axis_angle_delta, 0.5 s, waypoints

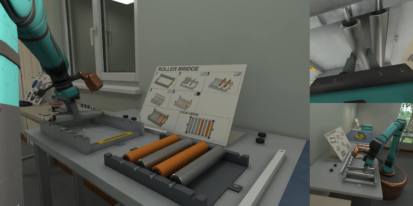R 627 414 63, 26 -9 -96, 33 94 0, 31. Camera 14 -207 248, 91 39 -16, 39 -92 -1

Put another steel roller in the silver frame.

position: 0.4 -0.2 -1.1; rotation: -0.32 -0.95 0.00 1.9; gripper: 0.0
